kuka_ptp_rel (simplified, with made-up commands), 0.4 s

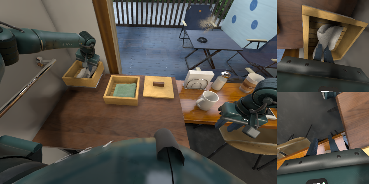R joints 70 70 -82 124 -101 85 -120, 359 -281 108, 0 0 -100, 10 100 1, 34. L joints 98 41 -122 63 -95 69 -150, 599 427 111, 14 35 -93, -10 93 34, 9. Torso joints 409. Base. Head 11 49. Camera 106 15 534, 65 13 -75, 20 -98 0

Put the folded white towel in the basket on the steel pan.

L: PTP_REL {A1 -2.34, A2 -0.32, A3 -0.07, A4 -1.52, A5 -0.43, A6 -2.14, A7 -0.37}
L: GRIP(5.1)
